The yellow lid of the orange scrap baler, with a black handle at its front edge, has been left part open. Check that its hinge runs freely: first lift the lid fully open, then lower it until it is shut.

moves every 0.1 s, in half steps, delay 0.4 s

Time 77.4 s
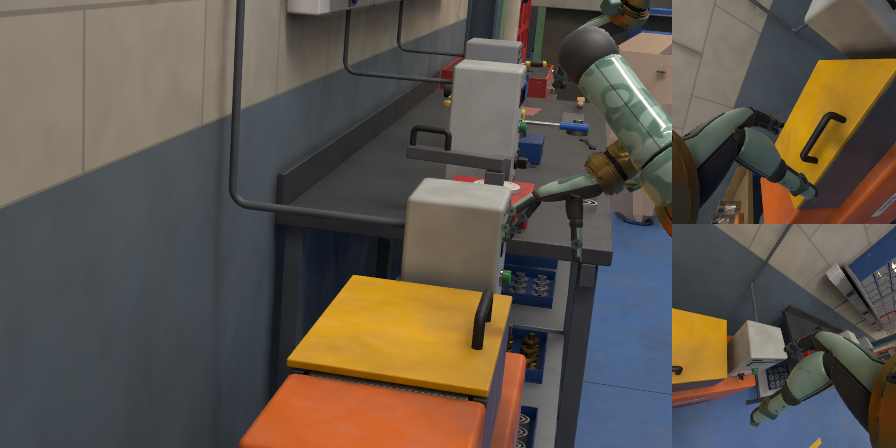C515 R595545640501600500447500585080t513490603i518589604m503590605e660521613 L580597607477595478593515468080t513510603i518411604m503410605e581528574

hold
hold
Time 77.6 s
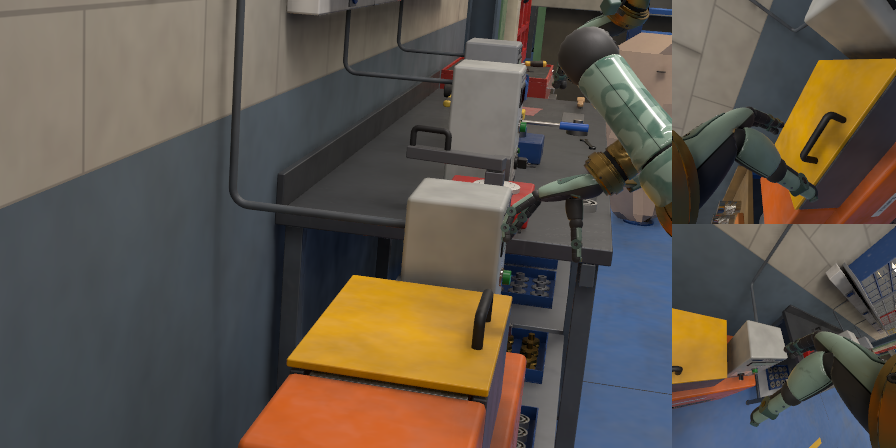C515 R595545640501600500447500585080t513490603i518589604m503590605e660521613 L580597607477595478593515468080t513510603i518411604m503410605e581528574

done
